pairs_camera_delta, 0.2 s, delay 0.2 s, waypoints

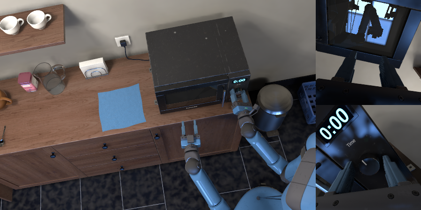R 425 -67 1780, -14 -88 45, 91 6 40, 60. L 158 95 1698, -5 -90 44, -99 9 8, 49. Camera 2613, -11 -44 -89

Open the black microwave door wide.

R: position x=+2 y=+3 z=-2 rotation rx=-0.2 ry=-0.2 rz=+0.0 | L: position x=+10 y=-5 z=+1
